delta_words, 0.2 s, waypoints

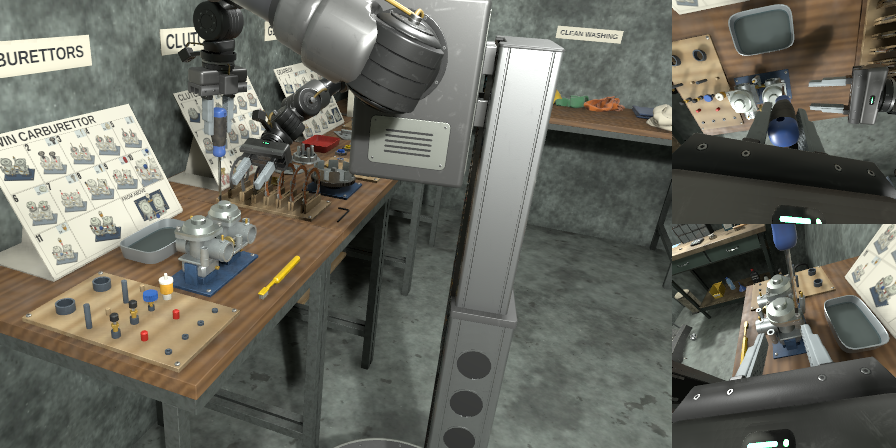R -173 420 1186, -33 42 -84, -93 0 37, 48. L -226 287 1130, -3 100 3, 69 0 73, 33. Base. Camera 1428, 3 40 92, 100 -6 0

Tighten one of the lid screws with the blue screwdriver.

R right 0 tipaway 0 L down 8 tipaway 0 close 33 B500500500
